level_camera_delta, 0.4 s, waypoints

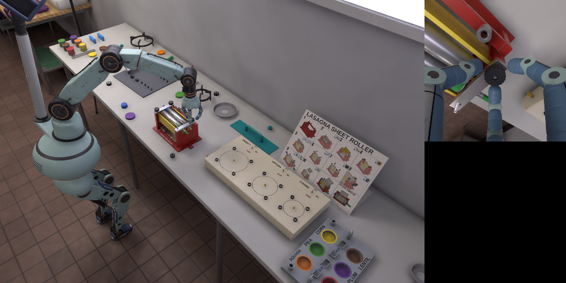R -105 1102 1325, 1 100 0, 80 -1 -60, 36, tips 0 -26 147, 23 13 147, -22 12 147. Base. Camera 1250, 0 69 72, 100 0 0

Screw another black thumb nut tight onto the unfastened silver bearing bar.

R500500500499400501501t500500500i500500500m500500500 B500500500
